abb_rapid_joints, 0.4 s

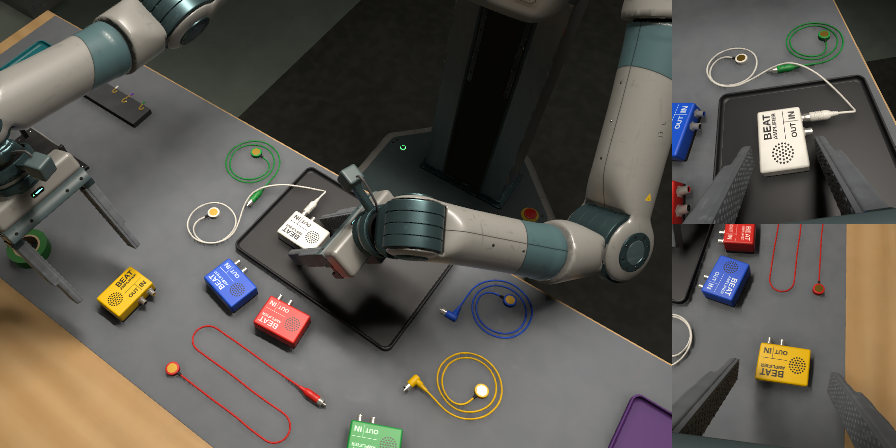R joints 68 16 -25 40 58 -100 100, 807 -219 74, 1 47 -88, 100 -1 0, 99. L joints 39 19 -38 102 -111 89 -38, 572 -15 24, -3 -64 -77, -100 3 1, 68. Torso joints 672. Camera 954 306 863, -43 -31 -85, -58 82 -1
T_ROB_R: MoveAbsJ [67.7,15.7,-24.9,40.1,58.3,-99.8,99.8], vmax, fine, tool0;
T_ROB_R: g_MoveTo 98.6;
T_ROB_L: MoveAbsJ [39.0,19.0,-38.0,102.3,-110.8,88.8,-37.7], vmax, fine, tool0;
T_ROB_L: g_MoveTo 68.0;
Set_torso [672.4];

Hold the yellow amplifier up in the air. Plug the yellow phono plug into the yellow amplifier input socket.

T_ROB_L: MoveAbsJ [41.7,20.4,-36.3,104.7,-107.6,91.4,-34.8], vmax, fine, tool0;
